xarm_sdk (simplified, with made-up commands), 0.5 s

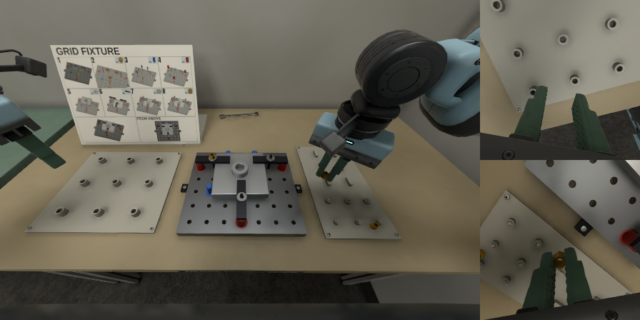R 429 -190 104, -1 0 -100, 59 80 -1, 12. L 425 365 159, 0 0 -100, -51 -86 0, 29. Base. Head 0 48. Camera 215 0 384, 67 0 -74, 0 -100 0
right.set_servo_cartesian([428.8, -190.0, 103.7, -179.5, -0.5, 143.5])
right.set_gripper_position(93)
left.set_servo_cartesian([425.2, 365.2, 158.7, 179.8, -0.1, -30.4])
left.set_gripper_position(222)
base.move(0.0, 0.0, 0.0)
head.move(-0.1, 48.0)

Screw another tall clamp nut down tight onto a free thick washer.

right.set_servo_cartesian([482.2, -122.2, 103.5, -180.1, -0.4, 194.4])
right.set_gripper_position(0)
left.set_servo_cartesian([425.3, 365.2, 158.9, 179.7, -0.1, -30.4])
base.move(0.0, -0.1, 0.0)
head.move(-0.3, 48.0)
